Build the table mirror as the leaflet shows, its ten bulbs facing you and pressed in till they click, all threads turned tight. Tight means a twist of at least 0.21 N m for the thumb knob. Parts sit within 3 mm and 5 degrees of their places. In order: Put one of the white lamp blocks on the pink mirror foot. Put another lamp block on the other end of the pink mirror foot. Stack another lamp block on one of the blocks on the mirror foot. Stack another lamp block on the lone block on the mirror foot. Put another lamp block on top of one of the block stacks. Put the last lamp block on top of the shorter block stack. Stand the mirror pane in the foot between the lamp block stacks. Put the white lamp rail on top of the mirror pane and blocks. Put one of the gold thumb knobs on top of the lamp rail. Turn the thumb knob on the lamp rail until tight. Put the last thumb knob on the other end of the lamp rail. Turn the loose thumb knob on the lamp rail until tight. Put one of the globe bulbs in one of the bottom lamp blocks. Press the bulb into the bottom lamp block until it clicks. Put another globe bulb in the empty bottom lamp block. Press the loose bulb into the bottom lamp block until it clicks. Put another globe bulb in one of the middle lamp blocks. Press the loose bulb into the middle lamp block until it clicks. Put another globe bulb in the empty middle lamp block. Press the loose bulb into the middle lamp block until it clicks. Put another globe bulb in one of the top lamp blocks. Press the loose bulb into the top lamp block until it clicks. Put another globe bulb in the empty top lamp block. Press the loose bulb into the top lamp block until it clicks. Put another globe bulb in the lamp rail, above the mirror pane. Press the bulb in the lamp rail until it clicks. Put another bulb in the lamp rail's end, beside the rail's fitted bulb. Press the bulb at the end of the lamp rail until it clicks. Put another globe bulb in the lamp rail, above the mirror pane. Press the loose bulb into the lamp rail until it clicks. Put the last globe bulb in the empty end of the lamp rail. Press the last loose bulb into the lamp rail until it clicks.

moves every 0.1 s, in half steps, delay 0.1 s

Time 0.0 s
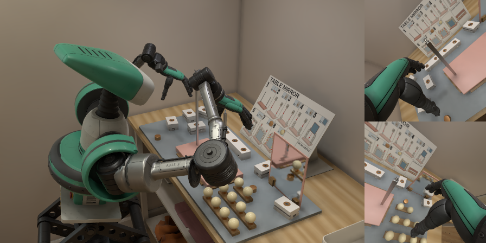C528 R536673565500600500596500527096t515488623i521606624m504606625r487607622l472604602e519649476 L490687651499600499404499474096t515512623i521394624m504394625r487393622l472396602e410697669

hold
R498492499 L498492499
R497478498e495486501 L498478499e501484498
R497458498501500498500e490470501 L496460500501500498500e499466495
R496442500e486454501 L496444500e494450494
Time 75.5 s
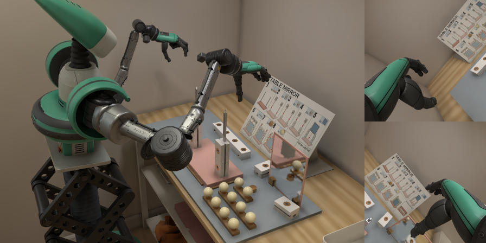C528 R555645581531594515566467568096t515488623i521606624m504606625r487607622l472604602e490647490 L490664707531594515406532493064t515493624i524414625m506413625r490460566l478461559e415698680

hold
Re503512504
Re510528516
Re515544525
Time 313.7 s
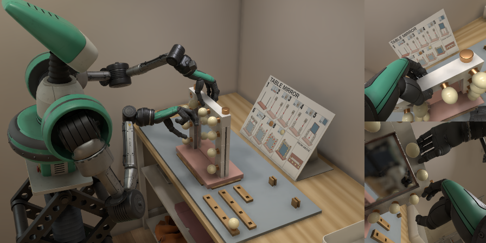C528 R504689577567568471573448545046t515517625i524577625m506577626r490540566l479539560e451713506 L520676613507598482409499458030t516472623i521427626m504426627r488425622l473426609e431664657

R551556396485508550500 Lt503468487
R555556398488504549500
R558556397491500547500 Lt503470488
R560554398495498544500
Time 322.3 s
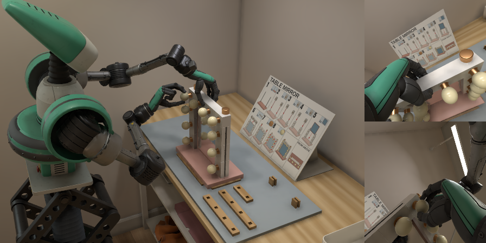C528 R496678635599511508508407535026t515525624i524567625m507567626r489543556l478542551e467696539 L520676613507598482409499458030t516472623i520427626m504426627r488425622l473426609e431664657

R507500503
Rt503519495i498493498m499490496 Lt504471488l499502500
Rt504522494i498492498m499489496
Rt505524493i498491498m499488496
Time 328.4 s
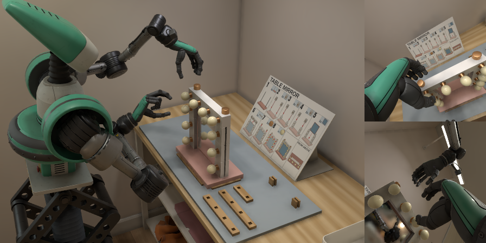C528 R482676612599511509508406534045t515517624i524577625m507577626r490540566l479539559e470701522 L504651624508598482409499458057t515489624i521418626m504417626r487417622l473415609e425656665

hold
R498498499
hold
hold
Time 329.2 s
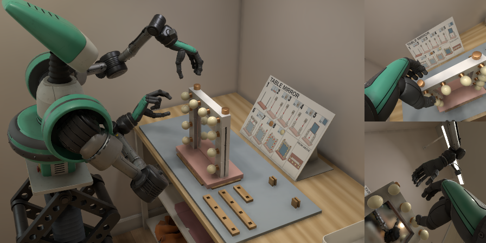C528 R482676612599511509508406534045t515517624i524577625m507577626r490540566l479539559e470701522 L504651624508598482409499458057t515489624i521418626m504417626r487417622l473415609e425656665

done
